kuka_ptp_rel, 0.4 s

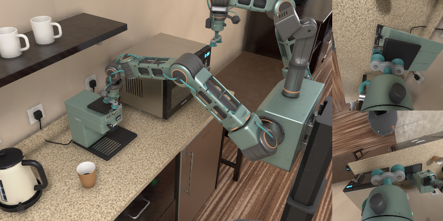R joints 160 2 42 71 -74 -105 113, 389 -14 552, 0 0 -100, 0 100 0, 40. L joints 133 6 5 64 12 -53 -103, 725 289 292, 26 0 -96, 96 0 26, 40. Torso joints 757. Camera -138 1138 1073, 46 -69 -57, -83 -56 1

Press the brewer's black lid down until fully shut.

R: PTP_REL {A1 -0.51, A2 -0.13, A3 0.11, A4 -0.52, A5 0.41, A6 -0.25, A7 -0.37}
L: PTP_REL {A1 -3.71, A2 0.09, A3 0.00, A4 -1.10, A5 -0.93, A6 2.42, A7 0.49}
